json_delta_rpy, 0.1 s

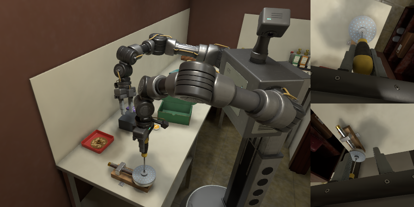R 607 -123 266, -5 39 -92, -71 -66 -24, 46. L 539 128 249, 0 1 -100, 49 87 0, 29. Base. Camera 591 825 908, -11 -84 -53, -99 12 3

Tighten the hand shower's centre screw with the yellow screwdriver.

{"left": {"position": {"x": -0.4, "y": 0.4, "z": 0.0}, "rotation": {"roll": -0.2, "pitch": 0.1, "yaw": -11.3}, "grip": 0.00}}
